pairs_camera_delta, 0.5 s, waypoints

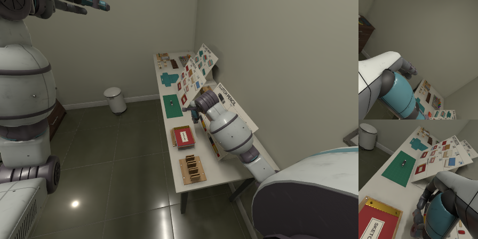R 92 -6 836, 1 69 72, -8 -72 69, 4, tips 24 39 134, 27 72 136, 9 55 80. L -276 -356 422, 59 -33 74, 79 41 -45, 119, tips 21 14 152, 30 -130 154, 6 -130 154. Base. Head -22 46. Camera 748, 0 -69 -72

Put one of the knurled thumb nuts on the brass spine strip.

R: position x=-16 y=+29 z=+48 rotation rx=-0.2 ry=+0.6 rz=+1.1 grip=-4 thumb thumb_x=+1 thumb_y=+6 thumb_z=-3 index index_x=+1 index_y=-5 index_z=-2 middle middle_x=+0 middle_y=+0 middle_z=+0 | L: position x=+0 y=+0 z=+0 rotation rx=+0.0 ry=+0.1 rz=+0.0 | base forward=+0 left=+0 turn_left=+0.0 | head pan=-0.1 tilt=+0.0
